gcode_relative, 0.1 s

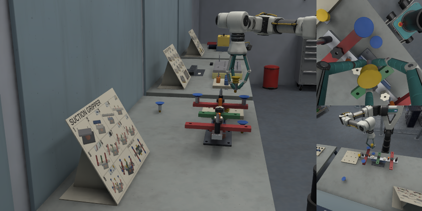R 404 -175 221, -1 2 -100, -31 95 3, 12, tips 0 -13 198, 11 6 198, -11 6 198. Base. Camera 455 1519 603, 17 -95 -27, -98 -18 0

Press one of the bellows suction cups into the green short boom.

G91 G1 X2.7 Y19.7 Z-0.3 A-0.2 B-0.3 C1.5 S0.0
